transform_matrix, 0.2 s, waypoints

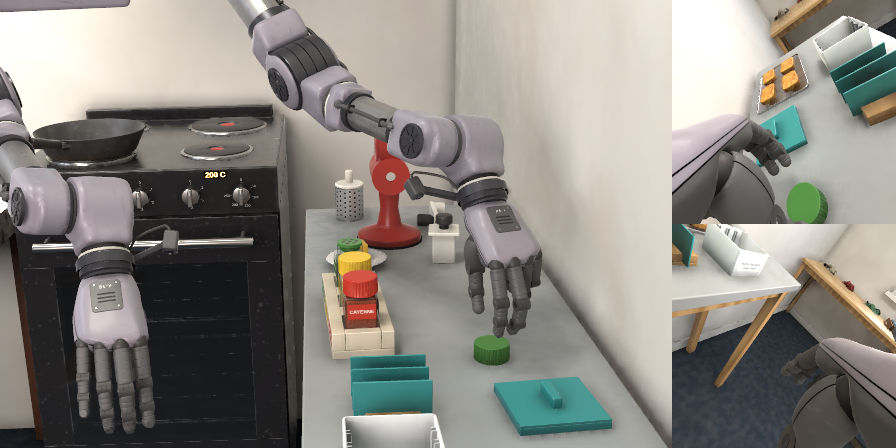R 621 42 861, 0 0 -100, 100 0 0, 96, tips 15 -12 123, 26 105 124, 5 106 125, -16 106 122, -40 102 103. L 630 484 900, 0 0 -100, -100 -3 0, 56, tips 15 -11 124, 24 -83 125, 5 -83 125, -11 -40 66, -27 -38 59. Base. Camera 1597 6 1352, -92 26 -30, 28 96 -2
right matrix: 0.000 1.000 0.000 0.621 1.000 0.000 0.000 0.042 0.000 0.000 -1.000 0.861; gripper: 0.096; thumb: 0.015 -0.012 0.123; index: 0.026 0.105 0.124; middle: 0.005 0.106 0.125; ring: -0.016 0.106 0.122; little: -0.040 0.102 0.103
left matrix: 0.026 -1.000 0.002 0.630 -1.000 -0.026 -0.001 0.484 0.001 -0.002 -1.000 0.900; gripper: 0.056; thumb: 0.015 -0.011 0.124; index: 0.024 -0.083 0.125; middle: 0.005 -0.083 0.125; ring: -0.011 -0.040 0.066; little: -0.027 -0.038 0.059
base: 0.000 0.000 0.000

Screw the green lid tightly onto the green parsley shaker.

right matrix: 0.000 1.000 0.000 0.621 1.000 0.000 0.000 0.041 0.000 0.000 -1.000 0.861
left matrix: 0.026 -1.000 0.000 0.630 -1.000 -0.026 0.004 0.483 -0.004 0.000 -1.000 0.872; gripper: 0.051; thumb: 0.015 -0.013 0.124; index: 0.024 -0.081 0.125; middle: 0.005 -0.082 0.125; ring: -0.011 -0.039 0.066; little: -0.027 -0.037 0.059
